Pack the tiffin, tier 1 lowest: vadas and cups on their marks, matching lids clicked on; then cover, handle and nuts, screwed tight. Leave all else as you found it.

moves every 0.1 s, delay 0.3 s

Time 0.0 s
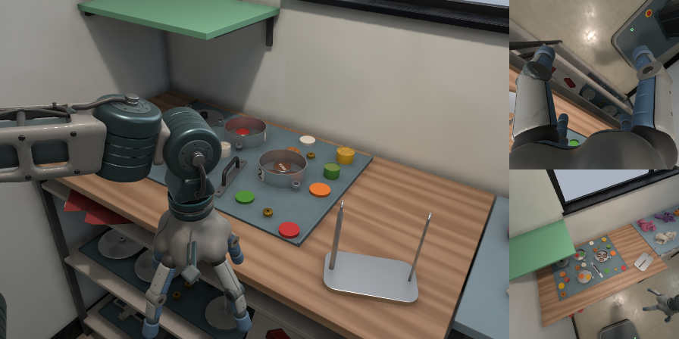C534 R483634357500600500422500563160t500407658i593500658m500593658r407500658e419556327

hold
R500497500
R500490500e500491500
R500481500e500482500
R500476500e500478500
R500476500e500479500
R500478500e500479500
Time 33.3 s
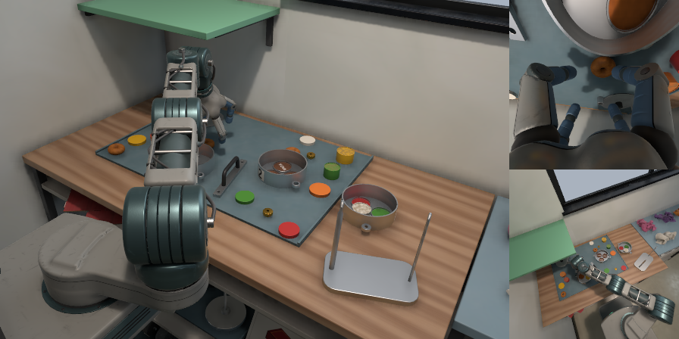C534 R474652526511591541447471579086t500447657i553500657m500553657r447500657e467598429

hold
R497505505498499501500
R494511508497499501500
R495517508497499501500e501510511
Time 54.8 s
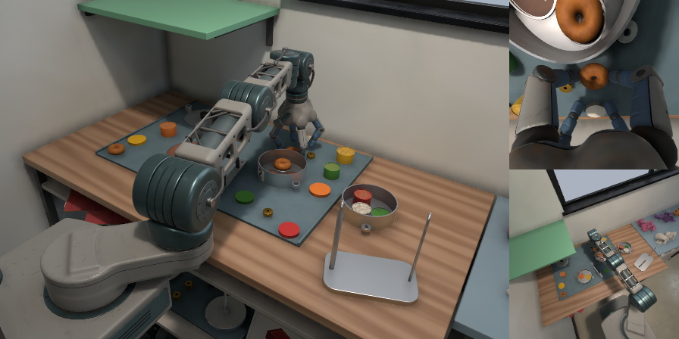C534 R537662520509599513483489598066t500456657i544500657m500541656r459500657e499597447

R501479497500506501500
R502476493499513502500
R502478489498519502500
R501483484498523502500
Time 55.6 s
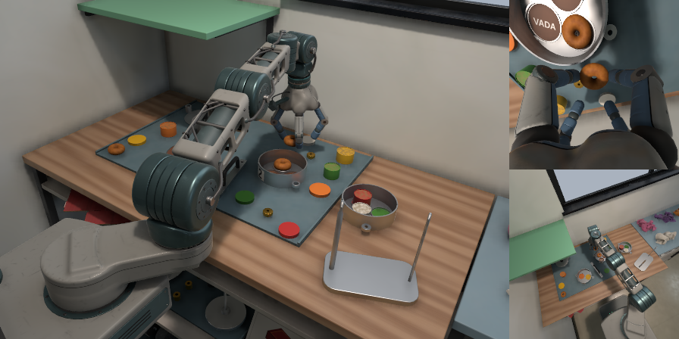C534 R537650514509599508515491598066t500456657i544500657m500541656r459500657e498590446

R500495470498532500500e494494489
R499497471498532500500e496490489
R500497470498532499500e496489488
R500498469499532498500e496492489
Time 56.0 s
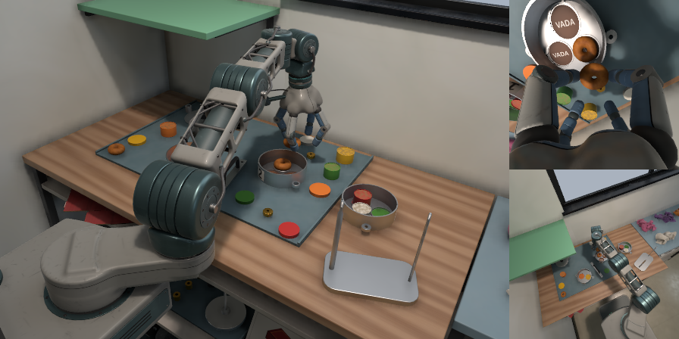C534 R537647502511599503555492583066t500456657i544500657m500541656r459500657e496586441

R499499471499530498500e496496489
R499501473499528498500e497498492
R500506477499524498500
R500511483499518499500
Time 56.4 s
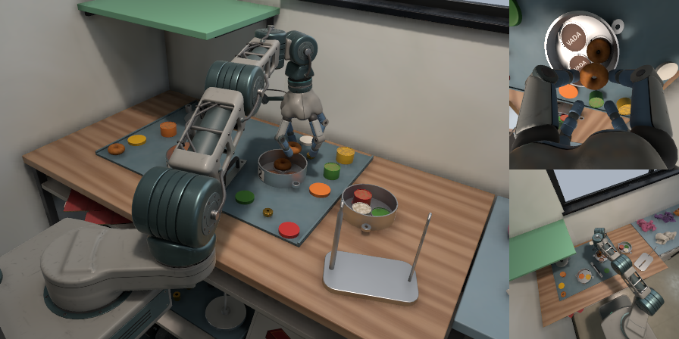C534 R537645490512599496587491549066t500456657i544500657m500541656r459500657e494583435

R500511489499511499500
hold
hold
hold
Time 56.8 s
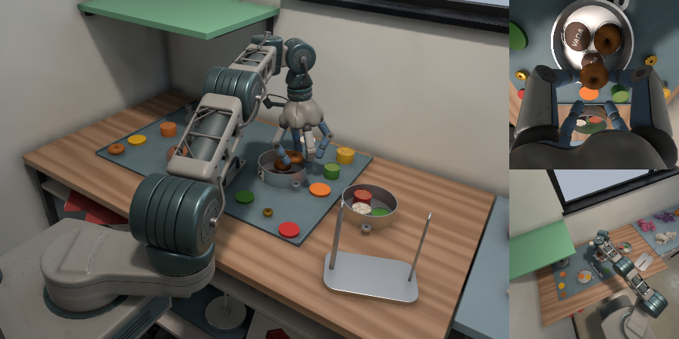C534 R537648481512599492598489519066t500456657i544500657m500541656r459500657e494585432

R499513500
R499526499
R499529499
R500523500
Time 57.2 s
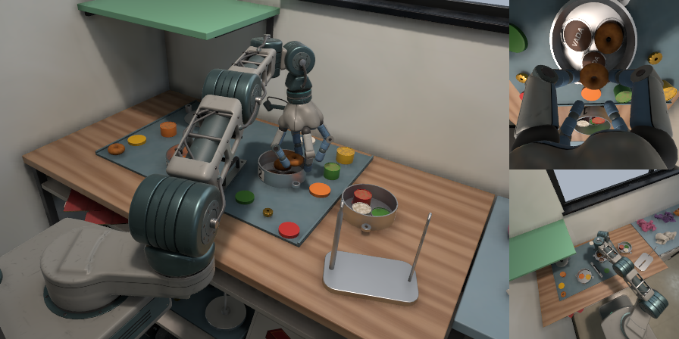C534 R536650480513599491598489517066t500456657i544500657m500541656r459500657e493586431

R500514500
hold
hold
hold
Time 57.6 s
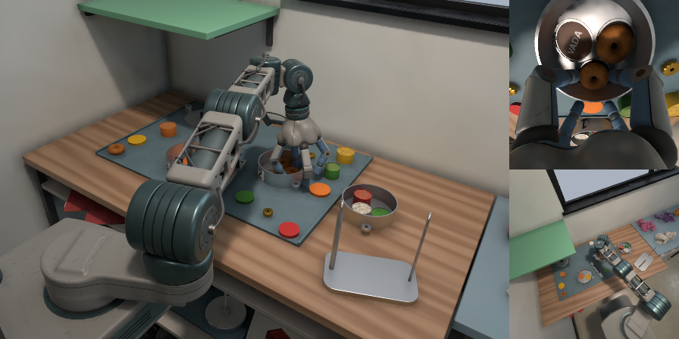C534 R536660480513599491598489517066t500456657i544500657m500541656r459500657e493595431

Rt500502500i497501500
Rt500501500i499500500
Rt500499500i501500500m500501500r499500500
Rt500497500i503500500m500504500r496500500
Rt500496500i504500500m500505500r495500500
hold
Rt500497500
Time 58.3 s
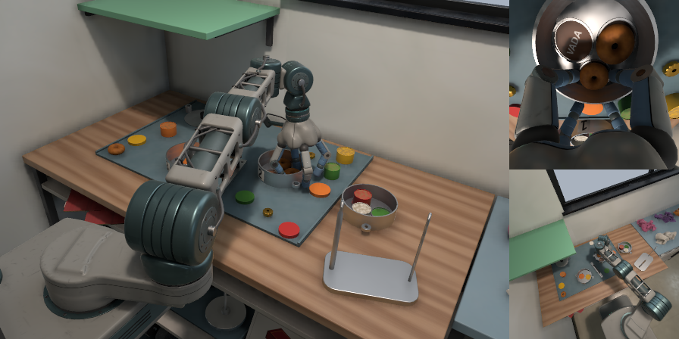C534 R536661480513599491598489517067t500455657i545500657m500541656r459500657e494597430

Ri502500500
R500499501i502500500
R500489501i502500500
R500477500i501500500m500501500r498500500
R498469500500501500500t500501500i499500500m500502500
R496467500i499500500m500502501r497500500
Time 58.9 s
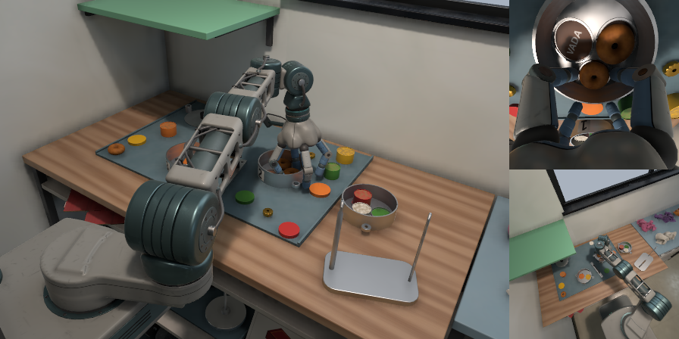C534 R536661480513599491598489517076t500451657i549500657m500546656r454500657e494597430

R486474503502502500500m500502501
R475483504503504500500r499500501
R461491506505506500500
R452496509506507500500
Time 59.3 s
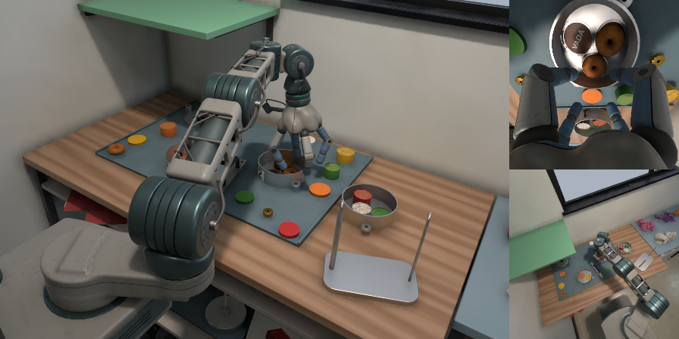C534 R535649480513599491598489516077t500451657i549500657m500547657r453500657e493586431

R447500509506508501500
R445502509506508501500
R445503510507508501500e471512488
R445502510507508502500e473510485
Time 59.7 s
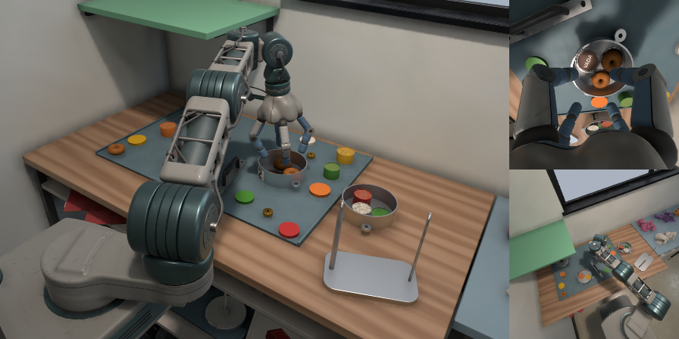C534 R523644483512599496599488509078t500452657i549500657m500549657r451500658e485585429

R446502509507508502500
R446503510506508502500
R446503511505508502500e473511500
R446502512505507503500e475508501
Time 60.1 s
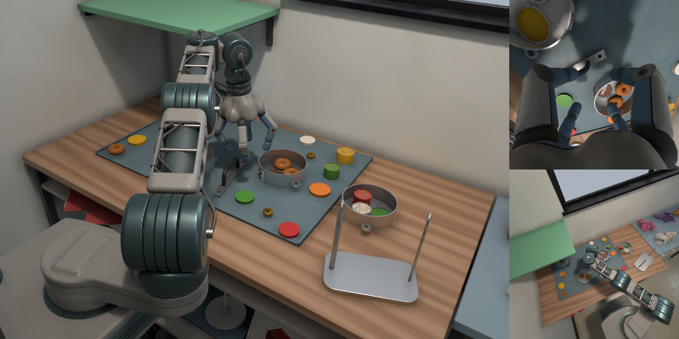C534 R497645489512599506599489494078t500452657i549500657m500549657r452500658e472590425

R447502514504507503500e477506504
R447503516503508504500
R447501518502508504500
R448501518501508504500e479502518
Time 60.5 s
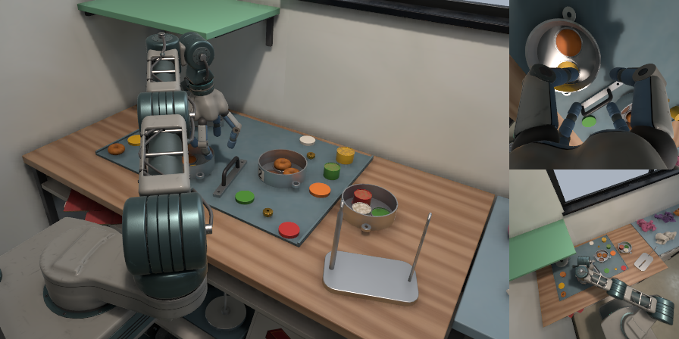C534 R477646494511599512598491483078t500452657i549500657m500549657r452500658e461594425

R448501519501508504500e479501518
R448501518501508505500
R448502518501508505500
R448502519500508505500
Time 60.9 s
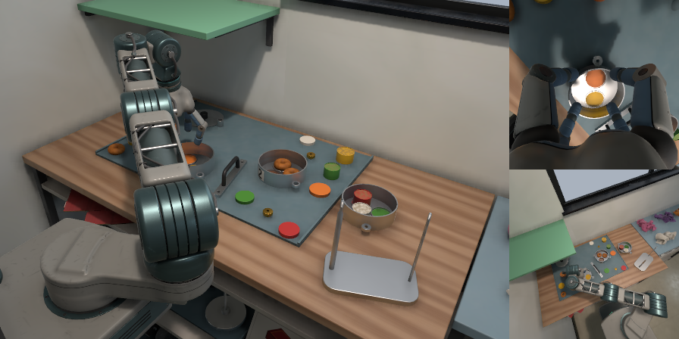C534 R451647503507599515595498470078t500452657i549500657m500549657r452500658e451596432

R448502519500508504500
R448503518501508504500
R450505517501507504500
R455508516501506504500
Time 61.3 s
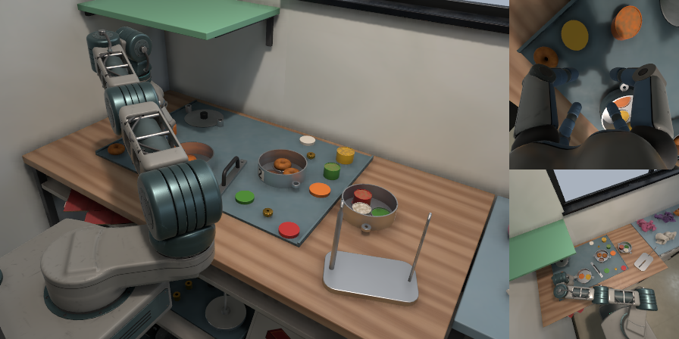C534 R432648510503599515591503460078t500452657i549500657m500549657r452500658e441597442

R467513512501505503500
R479515507501503503500
R491510503
R498504501500500501500
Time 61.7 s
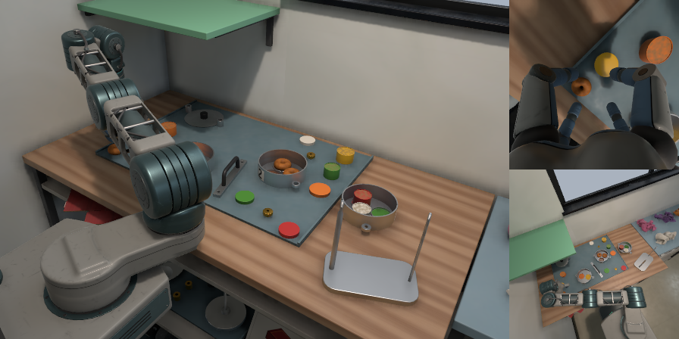C534 R410649519499599515586508449078t500452657i549500657m500549657r452500658e429600452

R500500500500500500500
hold
hold
R500508500t500495500i504500500m500504500r495500500
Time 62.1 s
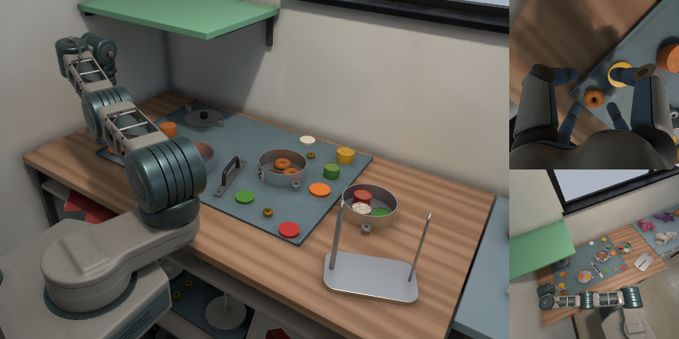C534 R403654522497599515583511446078t500452657i549500657m500549657r452500658e426606454

R500515500e521509485
R500517500m500504500
R501514497t500499500e523507487
R499510499
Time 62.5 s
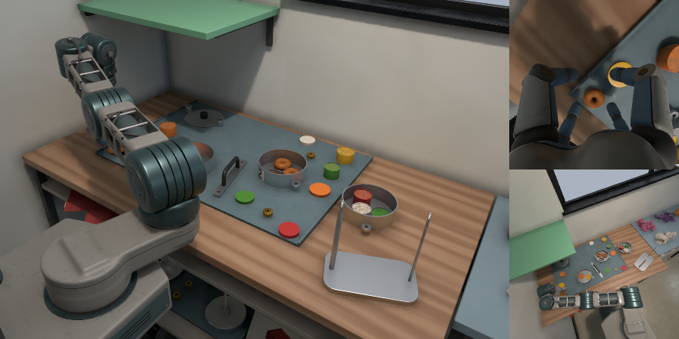C534 R402655522497599515583511446080t500451657i549500657m500549657r451500658e426607454

hold
hold
R500500500
Rt500506500i494500500m500494500r506500500
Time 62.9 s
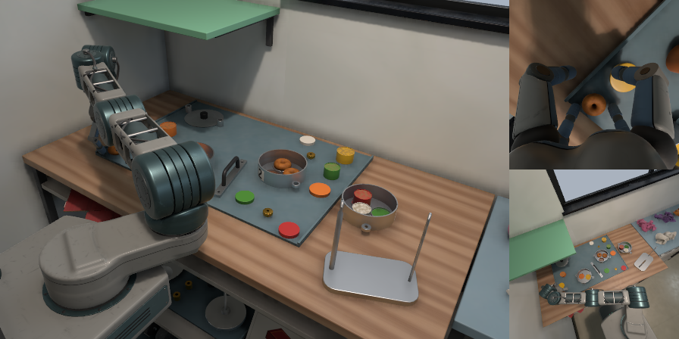C534 R402661522498599515583510446087t500447657i552500657m500553657r447500658e433608449

Rt500512500i488500500m500488500r512500500
Rt500505500i497500500m500496500r504500500
Rt500503499i495500499m500495499r505500499
Rr503500499
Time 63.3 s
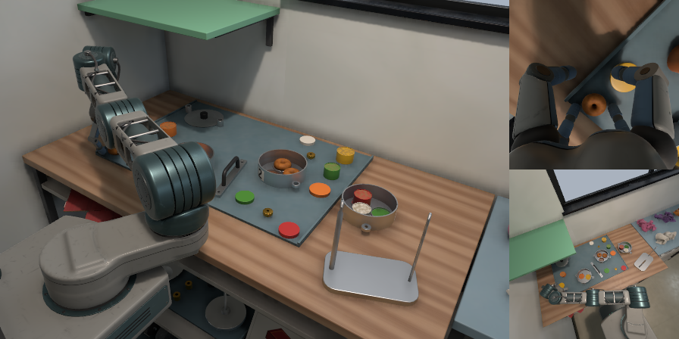C534 R402661521497599515583511446085t500448657i551500657m500552657r448500658e434610449

Rt500503500i495500500m500495500r506500499
hold
Ri498500500m500496499
Rm500496499
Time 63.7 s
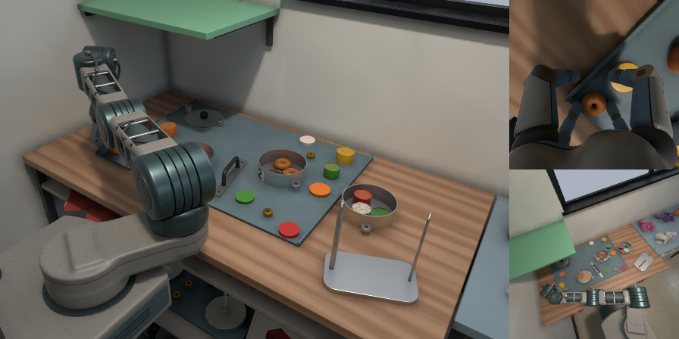C534 R402661521497599515583511446072t500455657i545500657m500546657r454500658e434610449

hold
hold
hold
hold
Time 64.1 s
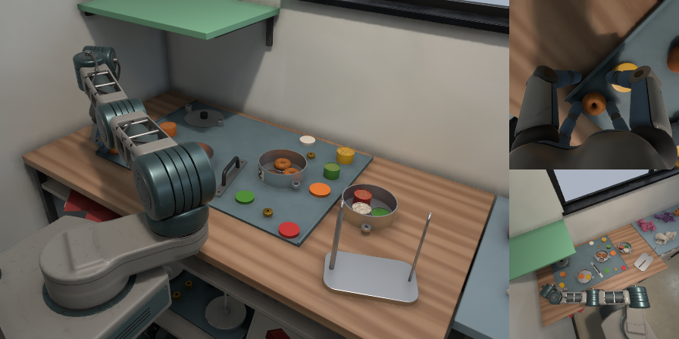C534 R402661522497599515583511446068t500458657i541500657m500545657r456500657e434610449

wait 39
R500500500e502498498
Re503496498
hold
hold
hold
hold
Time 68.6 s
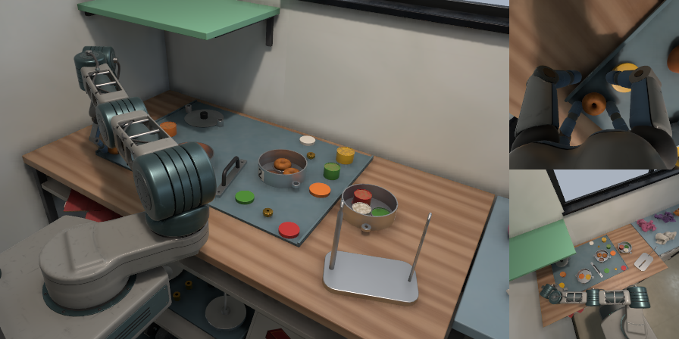C534 R402661522497599515583511446068t500458657i541500657m500545657r456500657e434609449

R500498500
R501491500
R504482499500498500500
R512478495500494499500
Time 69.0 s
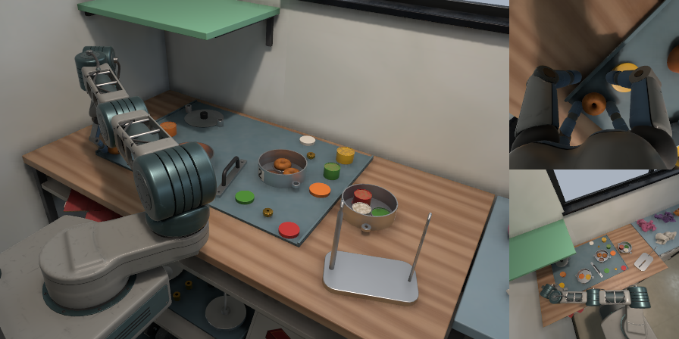C534 R402661522497599515583511446068t500458657i541500657m500545657r456500657e435609449

R523480490500489498500e524469485
R536484485501483498500e533472477
R546487481501478498500
R550490480500475497500
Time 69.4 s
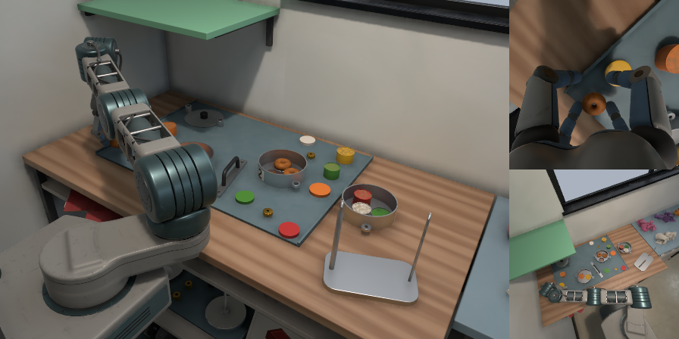C534 R406655520497599515587510451068t500458657i541500657m500545657r456500657e436603448

R551492480500475497500
R552494479500475497500e532487471
R552495479500475497500
R551496480500475497500
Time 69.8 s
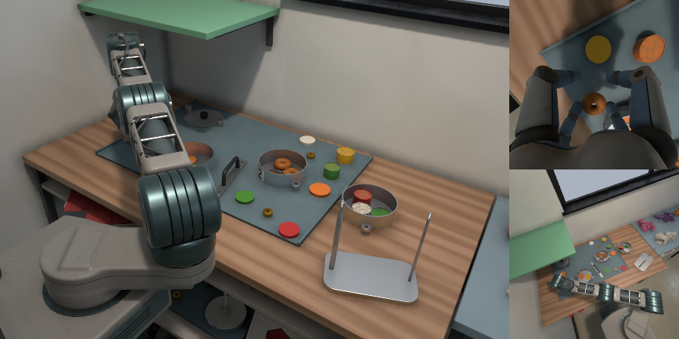C534 R425649512496599515598507482068t500458657i541500657m500545657r456500657e449595436

R551497480500476498500
R552498479500476498500
R553498480500476499500e528496482
R553497482500476499500
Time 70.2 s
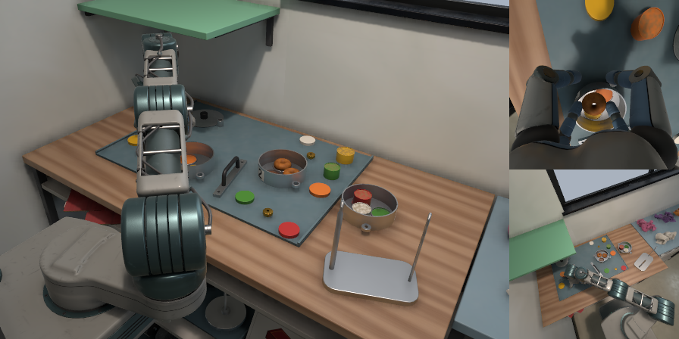C534 R446647502495599515598502519068t500458657i541500657m500545657r456500657e461590423

R554498483499477499500
R553498485497476500500
R554496488495475500500
R554497490494475500500
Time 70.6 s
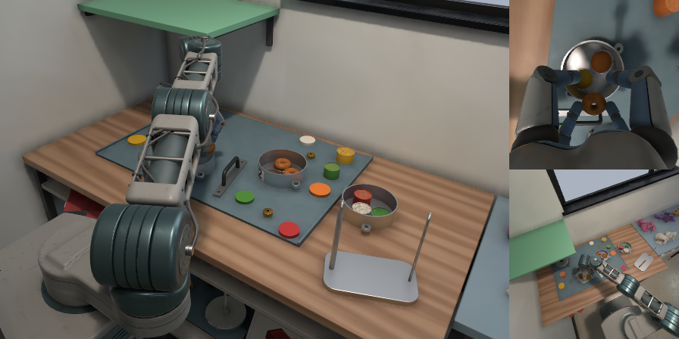C534 R468646493492599513585499553068t500458657i541500657m500545657r456500657e473588415

R553498491494476501500
R550500492495478502500
R546503492495480502500
R535509494496485502500
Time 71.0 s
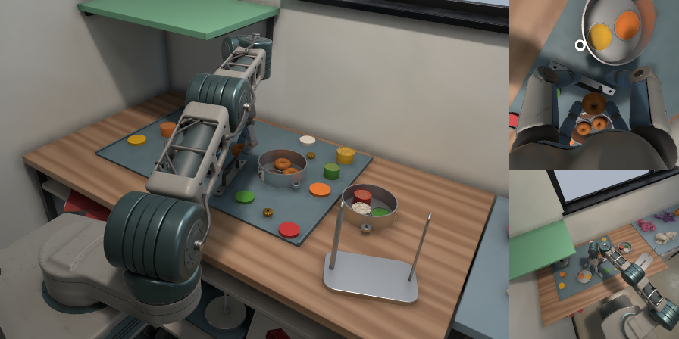C534 R489645487489599505564503577068t500458657i541500657m500545657r456500657e488582416

R523512496498491501500
R512509498499496500500
R504503499
hold
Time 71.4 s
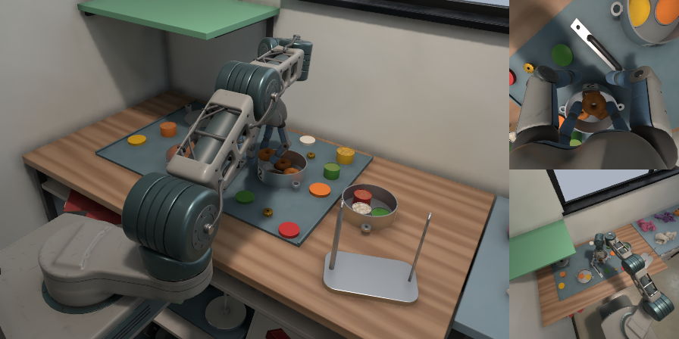C534 R507647483485599495538510592068t500458657i541500657m500545657r456500657e501579422

hold
R501502500
R501513500
R501524500
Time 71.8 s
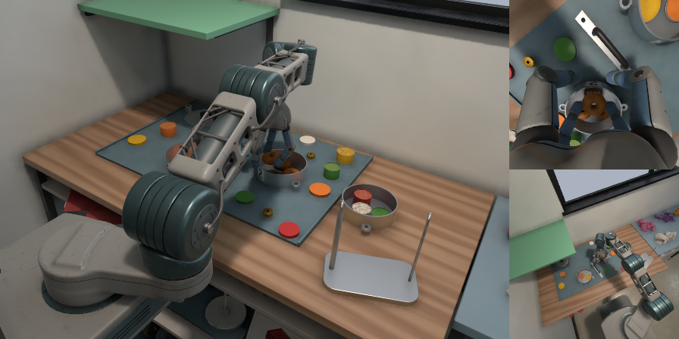C534 R510649483485599494534511593068t500458657i541500657m500545657r456500657e502581422

R501527500
R500524500
R500514500
hold
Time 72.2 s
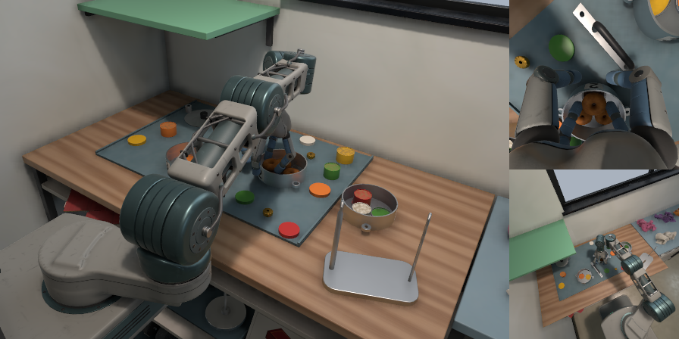C534 R510654482485599493535511593068t500458657i541500657m500545657r456500657e503586422

hold
hold
hold
Rt500499500i502500500m500498499r502500499
Rt500496500i505500501m500501500r499500500
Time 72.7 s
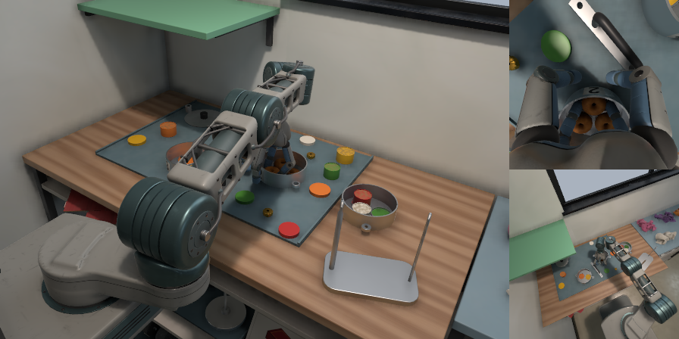C534 R510661482486599494535511593068t500458657i541500657m500545657r456500657e503592422

Rt500494500i507500501m500504500r496500500
Rt500495500i506500500r496500500
Ri504500500m500503500r496500500
R500499500r498500500
R500489500
R500476500
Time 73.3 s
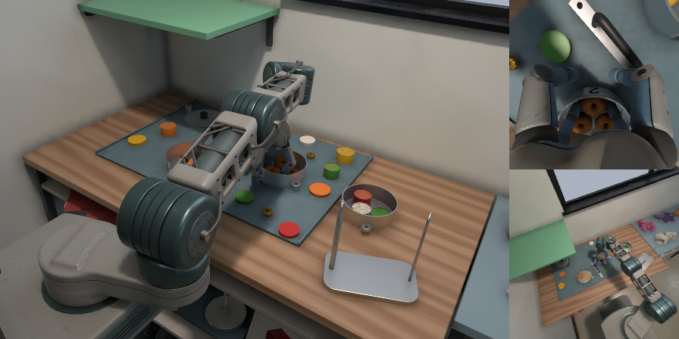C534 R510661482486599494535511593077t500452657i547500657m500548657r452500657e503592422

R499466500
R500464500
R500475500
hold
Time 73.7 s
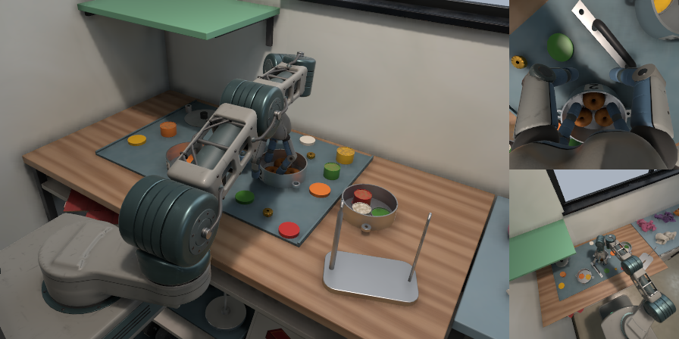C534 R510654482486599494535511593078t500452657i548500657m500549657r451500657e503587422

hold
hold
hold
Re497496497
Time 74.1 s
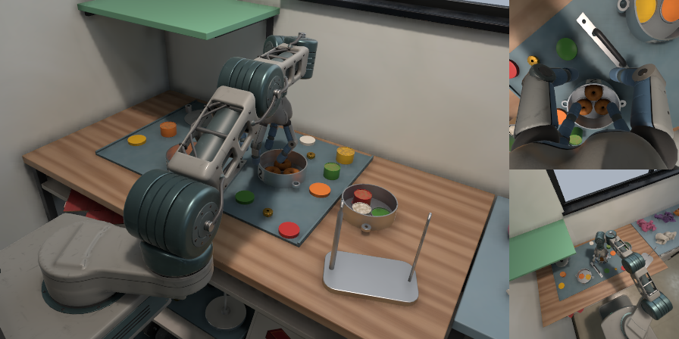C534 R510646483486599494535511593078t500452657i548500657m500549657r451500657e502577422

Re494491495
Re492486495
Re491483495
Re491480498
Re492480500
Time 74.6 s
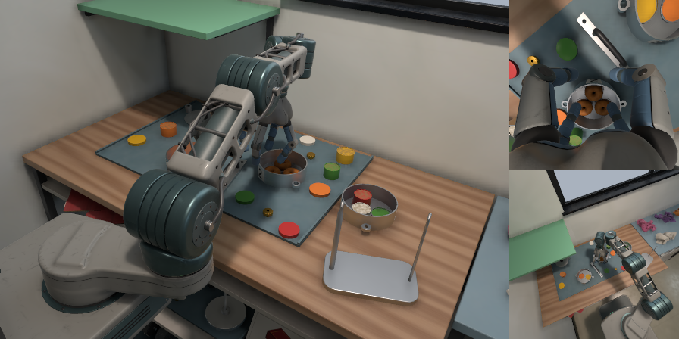C534 R510646482485599494535511593078t500452657i548500657m500549657r451500657e501575422

Re492479502
Re492479504
R500499500e493483504
Re496492502
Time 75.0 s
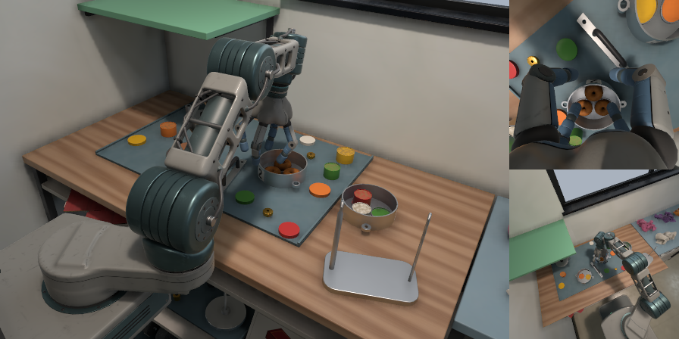C534 R510646482485599494535511593078t500452657i548500657m500549657r451500657e498567421

hold
hold
hold
R504500507503504497500t500496500i504500500m500504500r496500500
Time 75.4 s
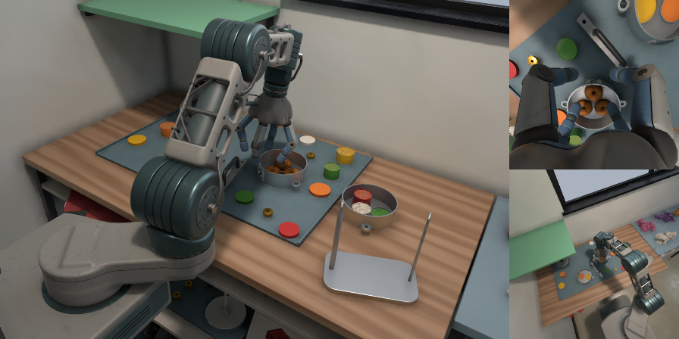C534 R510646483485599494534511593078t500452657i548500657m500549657r451500657e495561423

R510499516507510493500
R515498525511515491500i504500500
R519498531515519489500
R522498535518521489500
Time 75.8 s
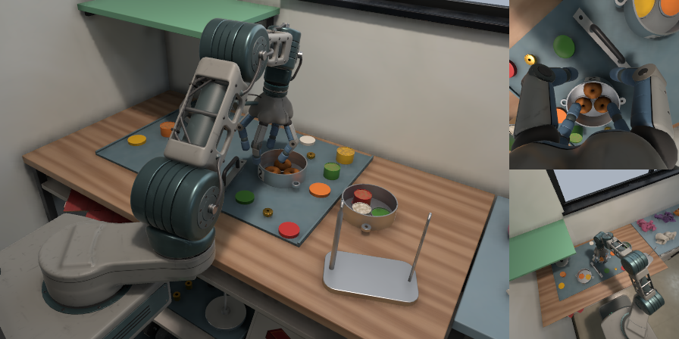C534 R511646484487599496537509593080t500451657i549500657m500550657r450500657e495561422

R522498536520522489500
R523498537521522491500
R523499537522522492500e496508501
R523500536524521493500
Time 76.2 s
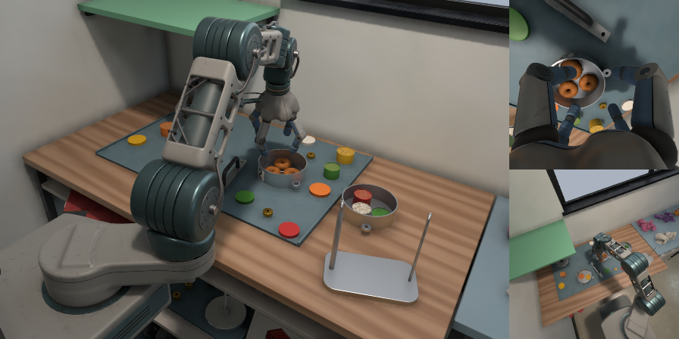C534 R521645498506598519562481576086t500448657i553500657m500553657r447500657e492560422

R522502535525520495500
R522503536526518496500
R522504537527517497500
R523507537527516498500
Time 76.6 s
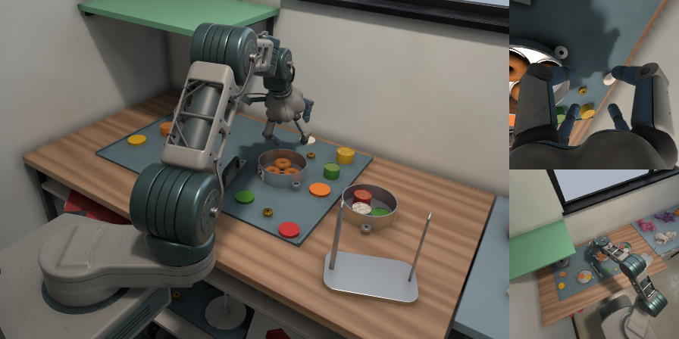C534 R532645514527586543577454544086t500448657i553500657m500553657r447500657e491562422

R522510537525513499500
R518515530517509499500
R513515521510505500500
R507509512
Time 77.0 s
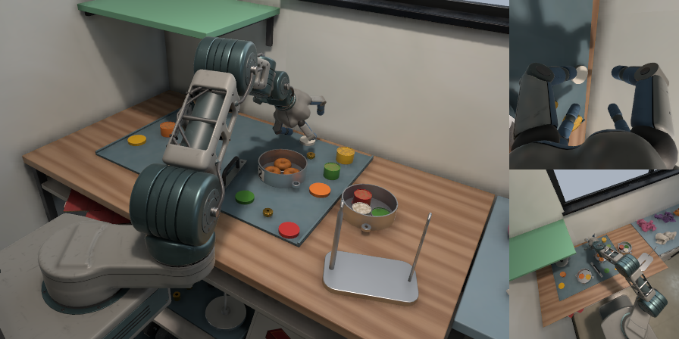C534 R543647529544565563581441504086t500448657i553500657m500553657r447500657e491570428

hold
hold
hold
R500507500
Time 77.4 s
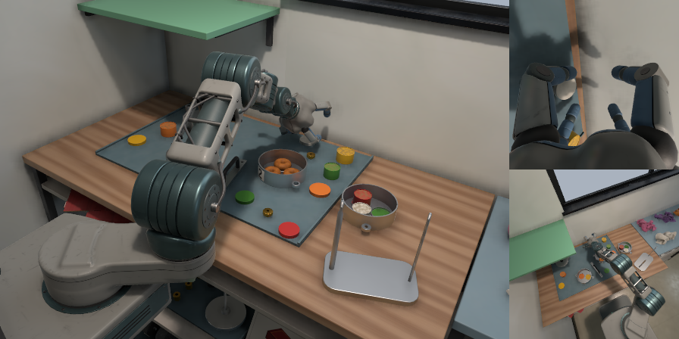C534 R548651537548556567581441492086t500448657i553500657m500553657r447500657e493579436

R500512499
R500513499
R500510500
R500506500
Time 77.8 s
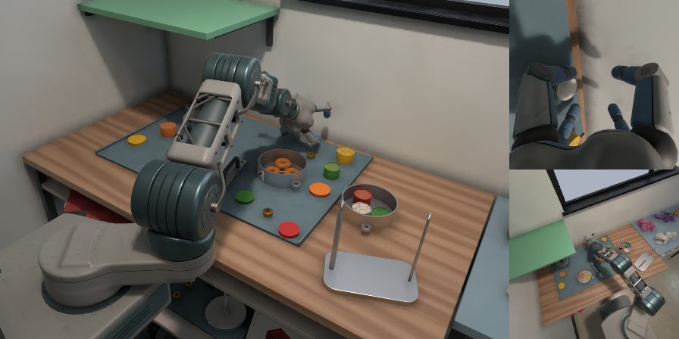C534 R548653537548556567580441492086t500448657i553500657m500553657r447500657e493579436

R500503500
hold
hold
R500502500t500510500i489500500m500489500r510500500
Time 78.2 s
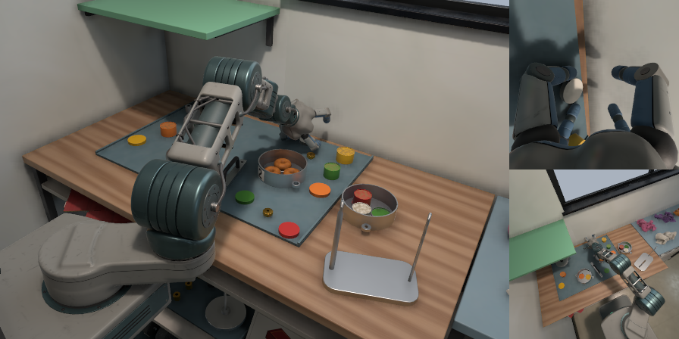C534 R548656537548556568580441491086t500448657i553500657m500553657r448500657e493582437

R500503500t500502500i497500500m500497500r503500500
R500503501t500502500i496500500m500497500r503500500
R500502501t500502500i497500500m500497500r503500500
hold
R500503500
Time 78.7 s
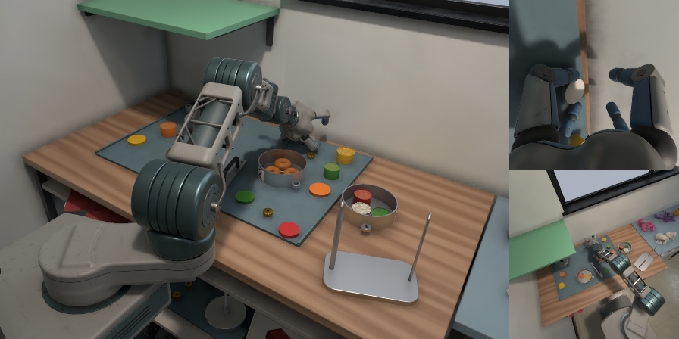C534 R548657537548556567580441492076t500453657i548500657m500548657r453500657e493582437

Rt500502500i497500500m500497500r503500500
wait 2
R500500500
R499492498e499498494
R498484495
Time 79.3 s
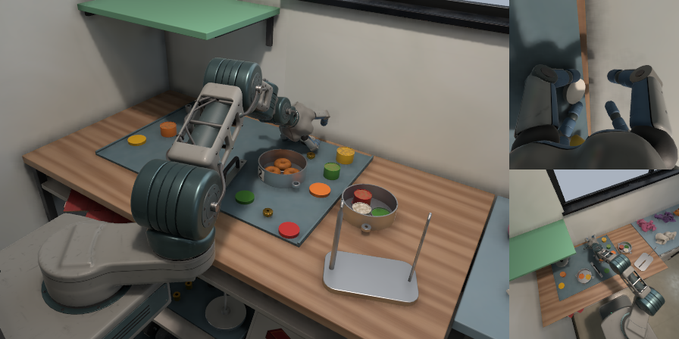C534 R548658537548556568580441491069t500455657i543500657m500543657r455500657e494582437

R497478484500502500500
R495479473499505501500
R494482461499509502500
R494486452498511502500
